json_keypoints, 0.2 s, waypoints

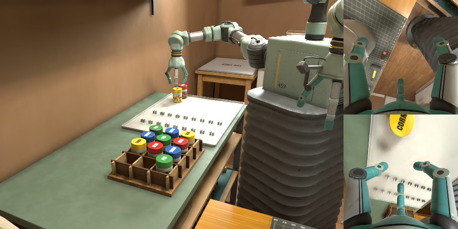R 140 -708 152, 0 1 -100, -42 91 0, 64, tips 0 -40 146, 35 20 146, -34 20 146. L 303 254 328, 0 0 -100, 0 -100 0, 142, tips 0 82 147, 71 -41 147, -71 -41 147. Base. Camera 1000 619 594, -49 -79 -37, -85 53 0
{"right": {"points": [139.9, -708.4, 272.2, 158.0, -745.5, 152.0, 122.7, -669.8, 152.3], "thumb": [0.0, -39.8, 146.0], "index": [34.7, 19.9, 146.4], "middle": [-34.2, 19.8, 146.4]}, "left": {"points": [303.1, 254.6, 447.6, 303.0, 173.4, 327.7, 303.0, 335.5, 327.5], "thumb": [0.0, 82.0, 146.6], "index": [71.1, -41.1, 146.5], "middle": [-71.1, -41.0, 146.5]}, "base": [0.0, 0.0, 0.000]}

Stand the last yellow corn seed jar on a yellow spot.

{"right": {"points": [98.1, -765.0, 262.5, 116.0, -803.2, 142.5, 80.4, -727.2, 142.4], "thumb": [0.0, -39.5, 146.0], "index": [34.9, 20.0, 146.3], "middle": [-33.5, 19.6, 146.4]}, "left": {"points": [303.0, 254.7, 447.9, 302.9, 173.4, 328.0, 303.0, 335.5, 327.7]}}
